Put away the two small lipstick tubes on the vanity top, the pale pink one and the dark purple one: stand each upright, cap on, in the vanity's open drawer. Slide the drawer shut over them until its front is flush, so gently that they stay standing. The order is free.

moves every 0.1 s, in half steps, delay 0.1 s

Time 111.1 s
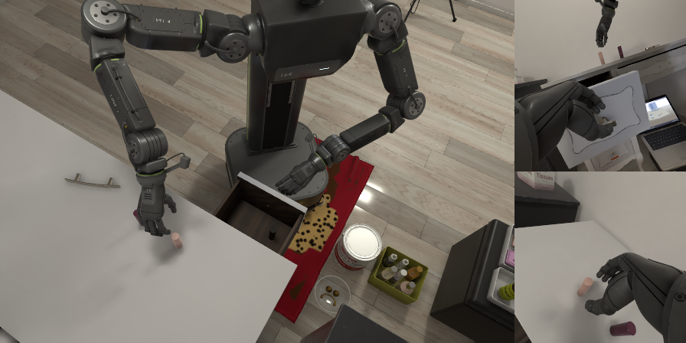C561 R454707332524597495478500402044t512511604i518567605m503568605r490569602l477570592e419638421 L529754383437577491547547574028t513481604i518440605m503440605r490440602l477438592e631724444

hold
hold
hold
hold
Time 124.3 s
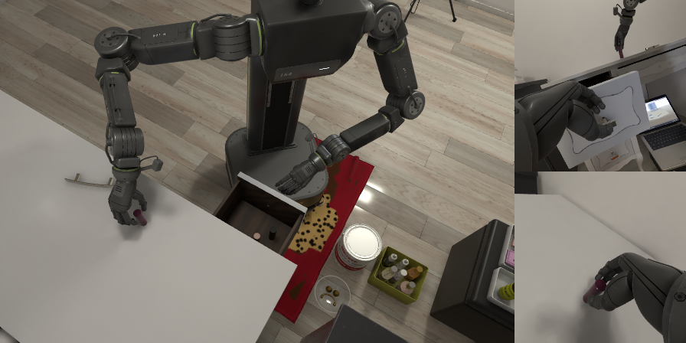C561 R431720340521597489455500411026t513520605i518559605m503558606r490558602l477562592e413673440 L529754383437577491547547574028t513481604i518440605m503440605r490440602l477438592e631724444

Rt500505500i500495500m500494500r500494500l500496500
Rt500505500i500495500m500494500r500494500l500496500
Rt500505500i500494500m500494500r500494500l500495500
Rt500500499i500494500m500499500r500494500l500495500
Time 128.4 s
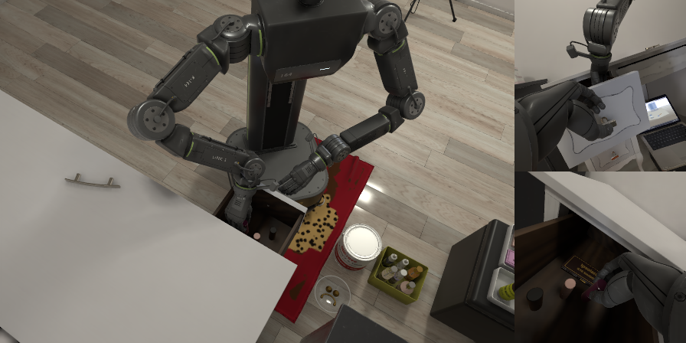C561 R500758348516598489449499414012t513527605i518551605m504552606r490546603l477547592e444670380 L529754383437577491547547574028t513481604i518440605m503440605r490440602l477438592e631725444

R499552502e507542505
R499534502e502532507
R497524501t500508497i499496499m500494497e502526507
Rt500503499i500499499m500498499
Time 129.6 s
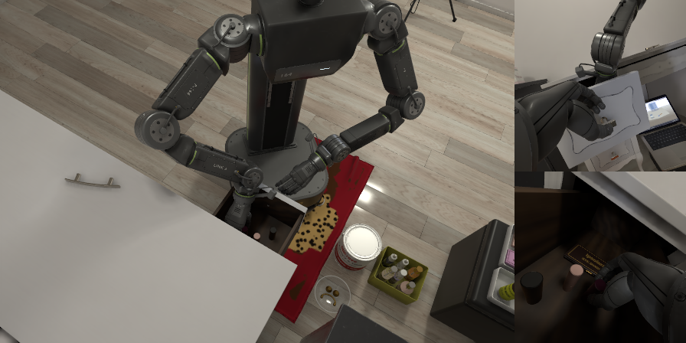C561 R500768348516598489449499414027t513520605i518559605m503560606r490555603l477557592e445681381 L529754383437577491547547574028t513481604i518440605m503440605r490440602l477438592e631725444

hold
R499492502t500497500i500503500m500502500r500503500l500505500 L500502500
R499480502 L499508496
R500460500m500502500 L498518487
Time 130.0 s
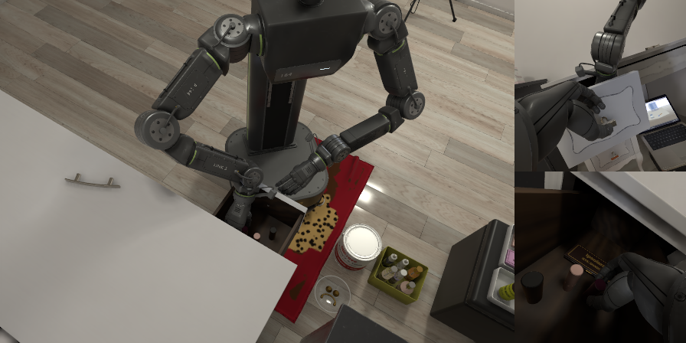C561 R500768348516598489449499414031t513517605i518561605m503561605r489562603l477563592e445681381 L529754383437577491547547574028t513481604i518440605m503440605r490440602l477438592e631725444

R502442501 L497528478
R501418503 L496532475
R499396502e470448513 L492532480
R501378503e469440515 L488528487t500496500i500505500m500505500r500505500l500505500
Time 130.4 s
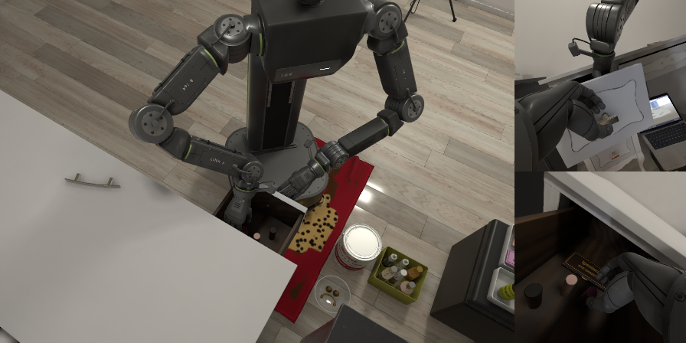C561 R500758348516598489449499414034t513516605i518562605m503562605r489563603l477565592e442677382 L528759380437577491547547574028t513481604i518440605m503440605r490440602l477438592e629724441

R501368503e475420510 L487524494
R501364503e485402507 L490516499t500496500i500505500m500505500r500505500l500505500e488506498
R501362503e491388507 Lt500496500i500505500m500505500r500505500l500505500e491502497
R499366502e495390515 Li500505500m500505500r500505500l500505500
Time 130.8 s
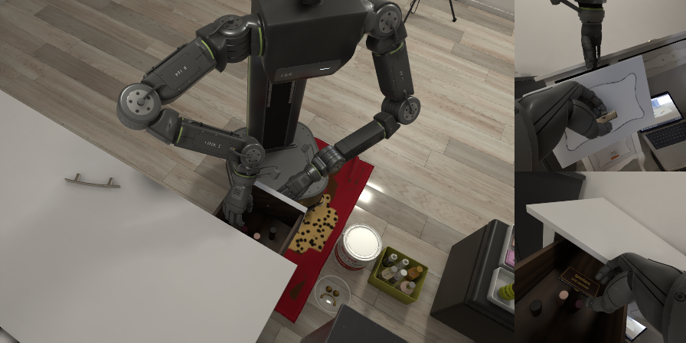C561 R500739348517598488449498414034t513516605i518562605m503562605r489563603l477565592e437665384 L527762379437577491547548574020t513478604i518445605m504446605r490445602l477443592e626726440

R499374502e495400521 L498502499t500497500i500505500m500505500r500505500l500505500
R499394502e494418523 L497504501503500499500t500497500i500505500m500505500r500505500l500505500
R499420502e500438519 Lt500496500i500505500m500505500r500505500l500505500
R500450500e502462511 L499504504t500496500i500505500m500506500r500505500l500505500
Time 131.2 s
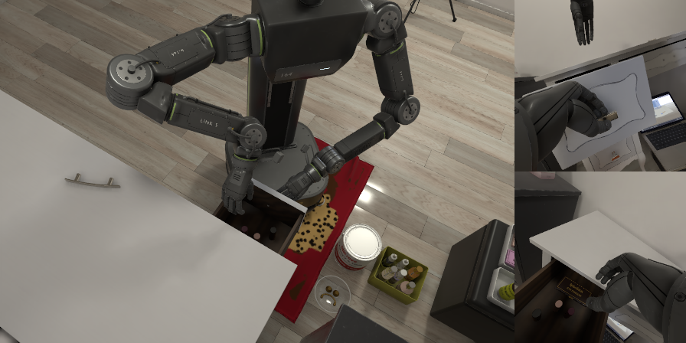C561 R500717349517598488449498414034t513516605i518562605m503562605r489563603l477565592e436648388 L526762378437577491547548574011t513474604i518451606m504449606r490451602l476450592e626726440

R500474500e502482505 Lt500496501i500506500r500506500l500505500
Lt500496500m500507499
Lt500495500m500507499r500501499
Lt500494500m500507499
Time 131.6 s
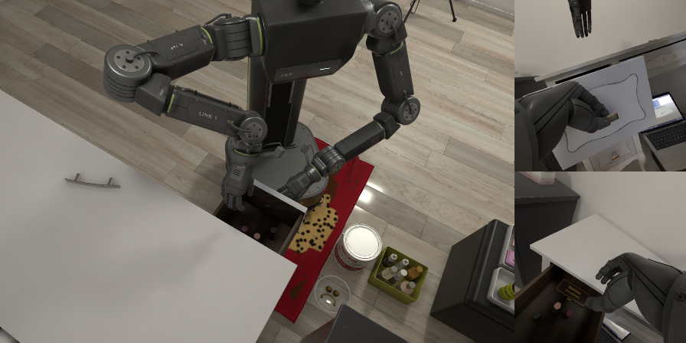C561 R500712348516598489449499414034t513516605i518562605m503562605r489563603l477565592e436643389 L526762378437577491547548574003t513469605i518456606m503451606r489456603l476455592e626726440

Lm500502499
L497506503t502479491i498515494m501508496r501503499l501505500
L491506495t505463474i497526486m502514491r501505498
L485504482t508457464i495529482m502518489r501506497
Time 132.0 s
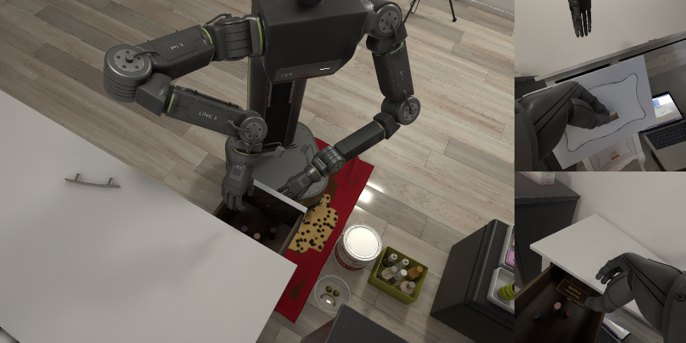C561 R500712348516598489449498414034t513516605i518562605m503562605r489563603l477565592e436643389 L526762378437577491547547575000t514465605i520459605m503452606r490456602l476458592e626725440

L471506462t506460468i494524485m500517490l500501500
L460508446t506463471i495525484m498520489r501504498
L454508431t507465474i496524485m500519491
R500500500 L453510427t507466474
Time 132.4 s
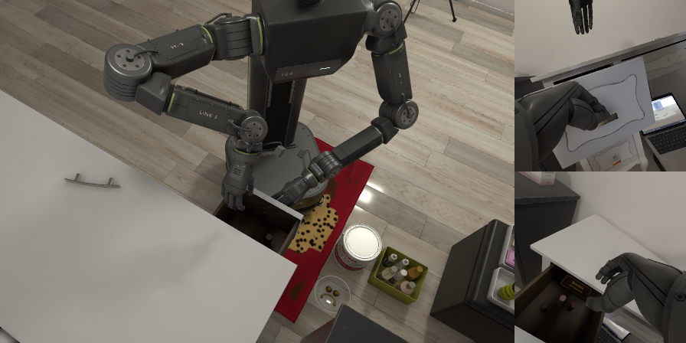C561 R500712349516598488449498414034t513516605i518562605m503562605r489563603l477565592e436643389 L522762371436577491547547575000t512460602i518460605m503451607r489457602l477460592e623724434

L452510424t507467475
L450510423i496523486
L450510423t507467476
L450510423m500519491
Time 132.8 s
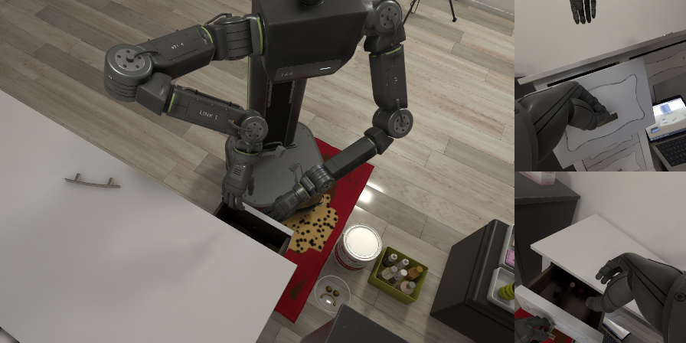C561 R500712349516598488449498414034t513516605i518562605m503562605r489563603l477565592e436643389 L516762360436577491547547575000t512460602i518460605m504450607r490456602l477460592e614721422

L452510426
L452510426
L455510434
L461510442
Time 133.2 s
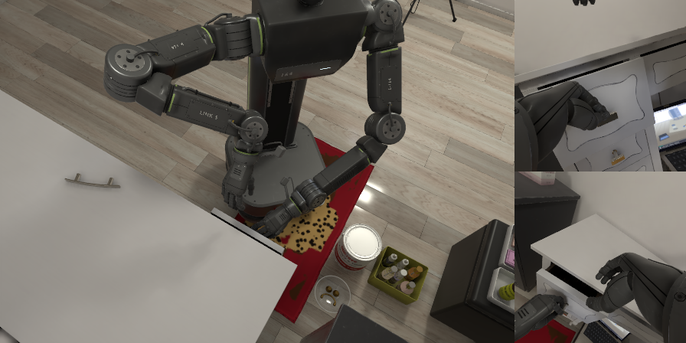C561 R500712349516598488449498414034t513516605i518562605m503562605r489563603l477565592e436643389 L508762348436577492547547575000t512460602i518460605m504450607r490456602l477460592e603713409

L471510456
L479510469
L484510480501498498500
L486510485
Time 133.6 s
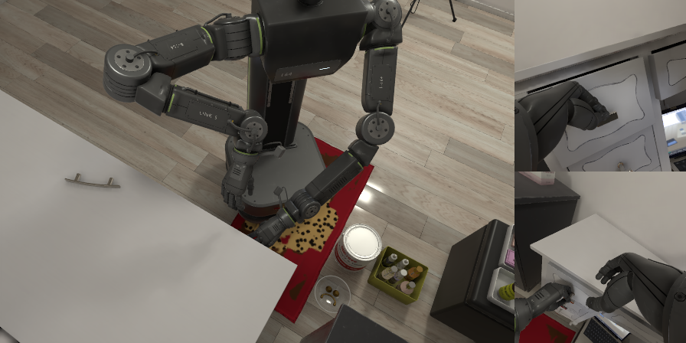C561 R500712349516598488449498414034t513516605i518562605m503562605r489563603l477565592e436643389 L503762340436577492547547574000t512460602i518460605m504450607r490456602l477460592e592705403

L488510487
L489510488
L491510490
R499498502 L492510493t507470478i496522487m500519490
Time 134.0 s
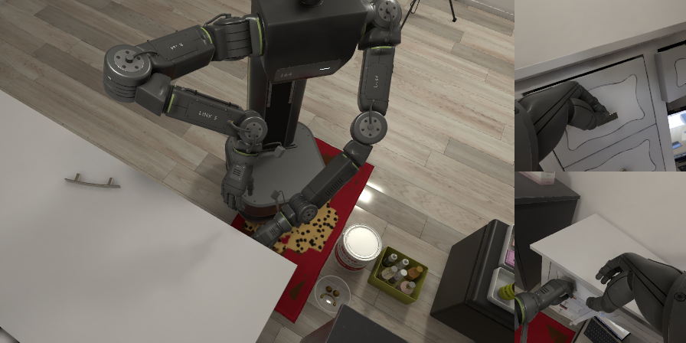C561 R500712349516598489449498414034t513516605i518562605m503562605r489563603l477565592e436643389 L501762336436577491547547575000t511459602i518461605m504449608r489455602l477460592e586703401

L492510493t505480487i498513493m500513493r500501499l499495501
L493510495t502501499i499496500m499501497r500491500l498489501
Lt501518502i501485501m499492498r499487501l500481500
R499502497 Lt502520502i501482501m499491498r500488501
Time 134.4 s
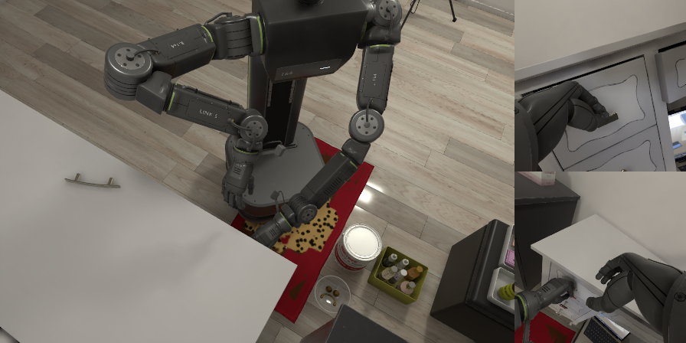C561 R500712349516598488449498414034t513516605i518562605m503562605r489563603l477565592e436643389 L501761336437577491547547575000t511461602i517460604m504450606r489453601l475453593e584702401

Lt502522503i500485501m500491499r500491500l501491499
L496502501500500500500t500511501i499490500m499490500l501496499
Lt500502501i499496500m499489501r500493500
Lm498488501r500492501
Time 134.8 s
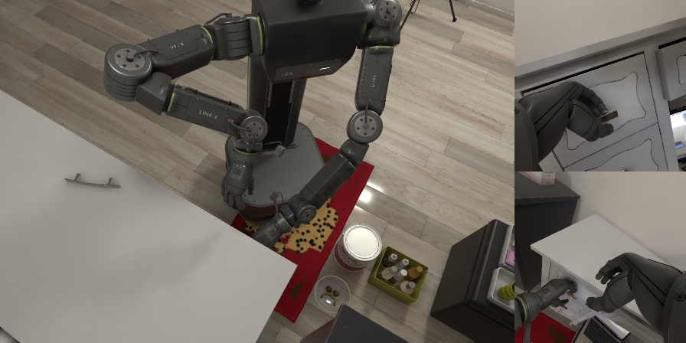C561 R500712349516598488449498414034t513516605i518562605m503562605r489563603l477565592e436643389 L501763336437577489546548575025t513482604i518442605m504448604r490446601l476441592e584704402

Lm498487501r500492501
L498494499m498486502r500491501
L506488502m498485502
L513476505t500504500i500496500m497480501r500485501l500495500
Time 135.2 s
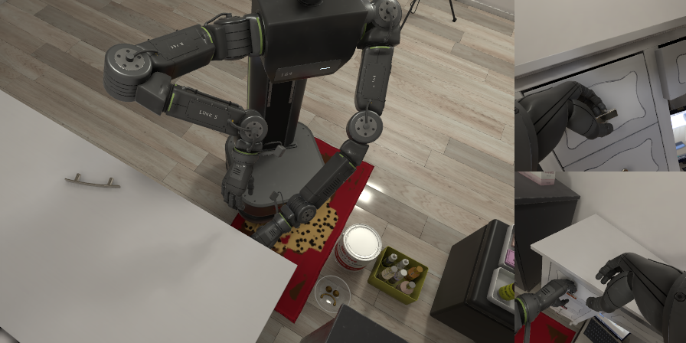C561 R500712349516598489449498414034t513516605i518562605m503562605r489563603l477565592e436643389 L501763336437577489546549575024t513480605i517442605m504446604r490444601l477440592e584704402

R500500500 L525464507t500510500i500490500m496473499r500481500l500489500
L537454515t500511499i500489500m497472497r500478499l500488500
L547446529i500492500m497474497r499479498
L550448545t500504500m498480498r499485498
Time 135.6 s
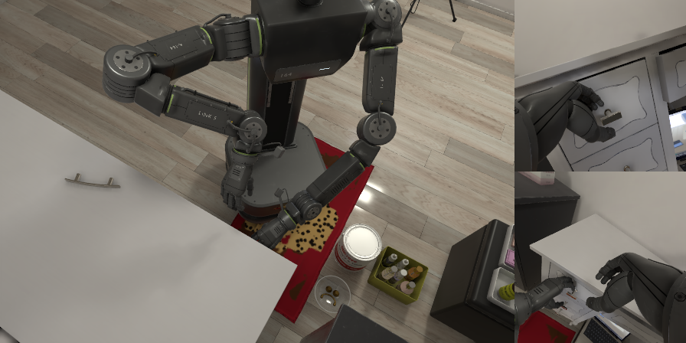C561 R500712348516598489449499414034t513516605i518562605m503562605r489563603l477565592e436643389 L505758337437577490546547575048t513489604i517432605m502426604r490425601l477429592e592704402

L550454564m500491499r500502501
L545466566m502511502r500510502
L536476555m503516503r500511502
L523484538m502515502
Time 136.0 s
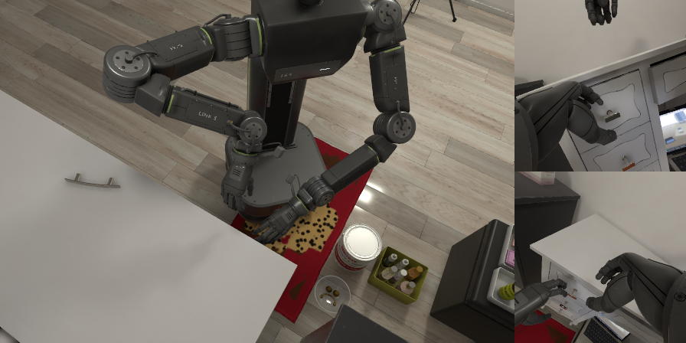C561 R500712348516598489449499414034t513516605i518562605m503562605r489563603l477565592e436643389 L513752346437577491547547575056t513492605i517430605m502418603r490424602l477427592e609709408

L512492521m501508501r500503500
hold
hold
hold
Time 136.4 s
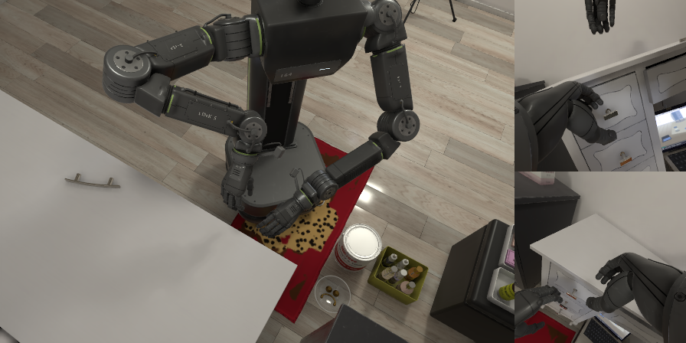C561 R500712348516598489449499414034t513516605i518562605m503562605r489563603l477565592e436643389 L515751349437577491547547575050t513492605i517430605m503429605r490429602l477427592e613712412

hold
hold
hold
hold
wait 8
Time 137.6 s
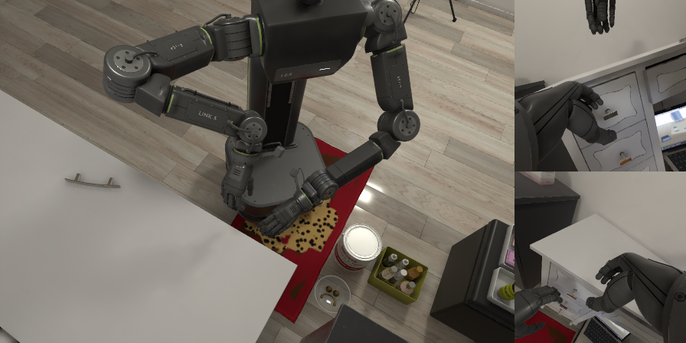C561 R500712348516598489449499414034t513516605i518562605m503562605r489563603l477565592e436643389 L515751349437577491547547575050t513492605i517430605m503429605r490429602l477427592e614712412

hold
hold
hold
hold
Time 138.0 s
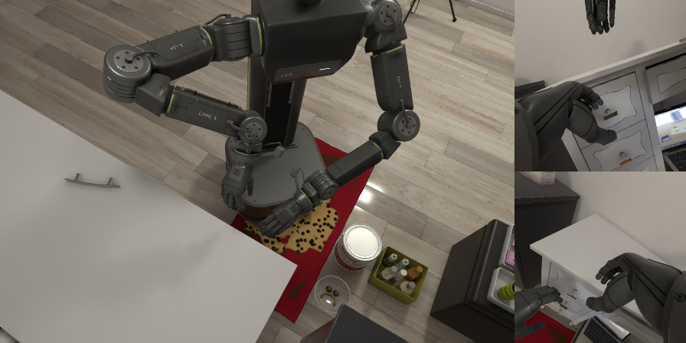C561 R500712348516598489449499414034t513516605i518562605m503562605r489563603l477565592e436643389 L515751349437577491547547575050t513492605i517430605m503429605r490429602l477427592e614712412

done
